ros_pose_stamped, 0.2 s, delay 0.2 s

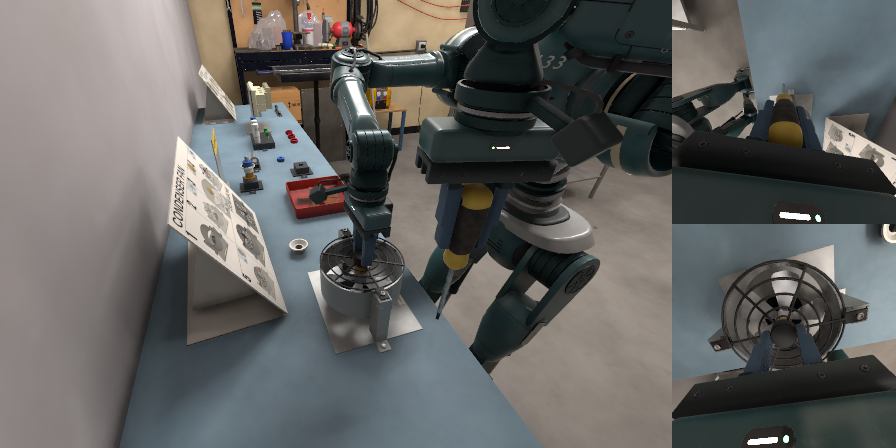R 432 61 128, 1 -1 -100, -2 -100 1, 34. L 411 270 312, 0 0 -100, 96 -28 0, 29. Base. Camera 623 483 508, -26 -79 -56, -95 31 0
right_pose: {position: {x: 0.4320, y: 0.0609, z: 0.1282}, orientation: {x: 1.000, y: -0.009, z: 0.006, w: 0.005}}
right_gripper: {position: 0.0341}
left_pose: {position: {x: 0.4109, y: 0.2702, z: 0.3118}, orientation: {x: -0.799, y: -0.601, z: 0.000, w: 0.002}}
left_gripper: {position: 0.0289}
base: {forward: 0.0000, left: 0.0000, turn_left: 0.000}

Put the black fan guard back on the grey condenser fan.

right_pose: {position: {x: 0.4328, y: 0.0617, z: 0.1252}, orientation: {x: 1.000, y: -0.008, z: 0.006, w: 0.002}}
right_gripper: {position: 0.0001}
left_pose: {position: {x: 0.4110, y: 0.2703, z: 0.3122}, orientation: {x: -0.799, y: -0.601, z: 0.000, w: 0.002}}
left_gripper: {position: 0.0000}
